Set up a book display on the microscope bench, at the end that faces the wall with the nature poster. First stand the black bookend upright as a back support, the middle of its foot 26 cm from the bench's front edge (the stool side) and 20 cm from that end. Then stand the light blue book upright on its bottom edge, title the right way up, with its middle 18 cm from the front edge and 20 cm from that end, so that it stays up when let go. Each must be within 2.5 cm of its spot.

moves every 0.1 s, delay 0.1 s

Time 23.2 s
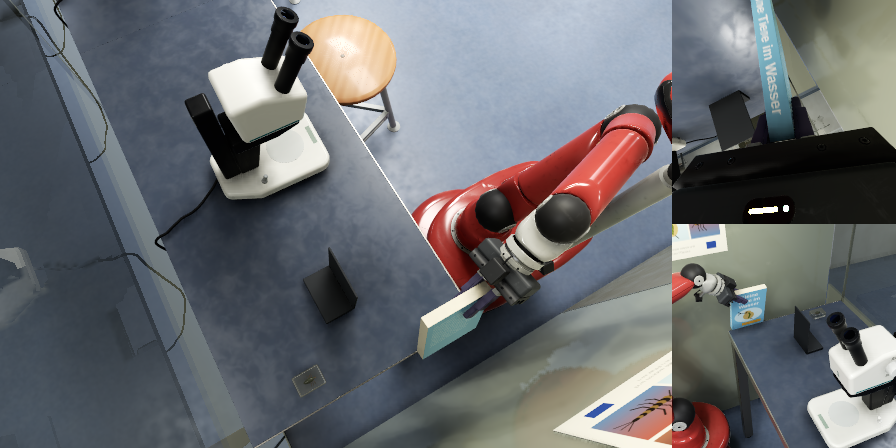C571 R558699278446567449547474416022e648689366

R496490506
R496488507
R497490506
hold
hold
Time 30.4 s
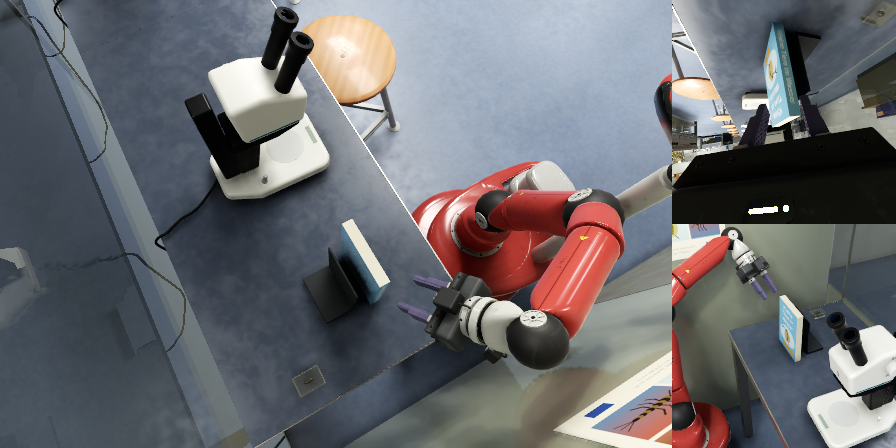C571 R533690284439570539446500416044e620688320

hold
hold
hold
hold
hold
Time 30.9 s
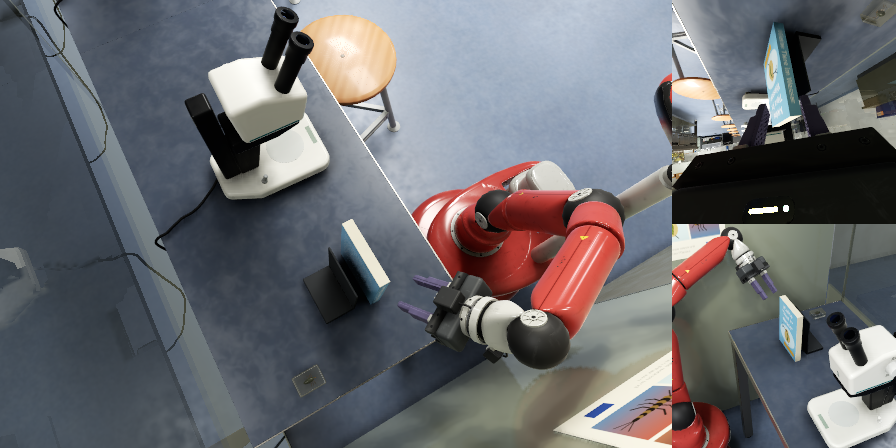C571 R533690284439570539446500416044e620688320

hold
hold
hold
hold
hold
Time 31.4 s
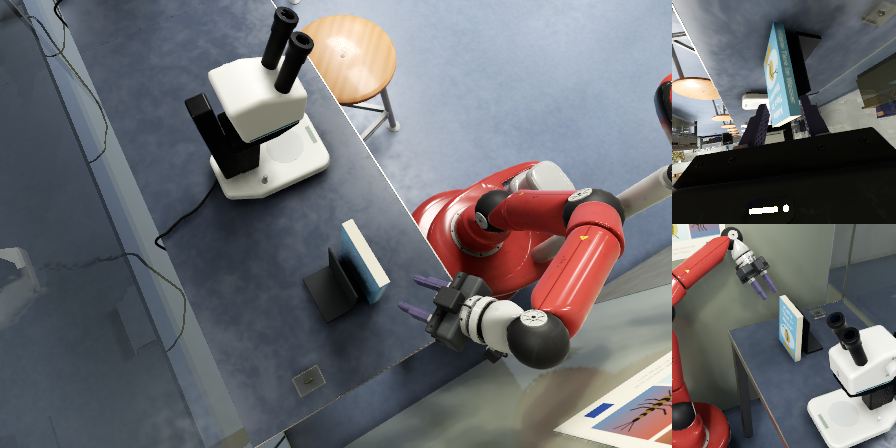C571 R533690284439570539446500416044e620688320

done
